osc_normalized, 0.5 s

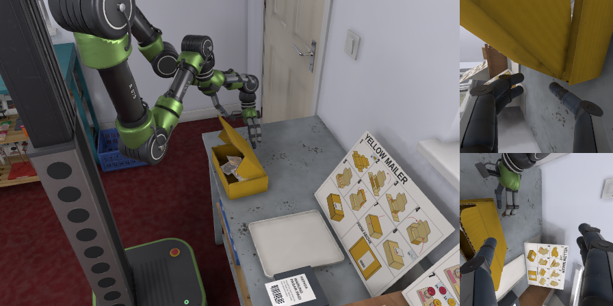R 457 56 322, 76 1 -65, 65 1 76, 126, tips 0 -75 145, 12 74 147, -12 74 147. L 534 84 90, -12 -86 -50, 6 50 -87, 40, tips 0 29 146, 12 -28 147, -12 -28 146. Base. Camera 121 -993 977, 21 74 -63, 95 -30 -3

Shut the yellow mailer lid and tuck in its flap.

[-0.009, -0.004, 0.002, 0.000, 0.000, 0.000, -1.00, 0.000, 0.000, 0.000, 0.000, 0.000, 0.000, 0.000, 0.000, 0.000, -0.006, -0.008, 0.008, 0.000, 0.000, 0.000, 0.37, 0.000, 0.000, 0.000, 0.000, 0.000, 0.000, 0.000, 0.000, 0.000, 0.000, 0.000, 0.000]
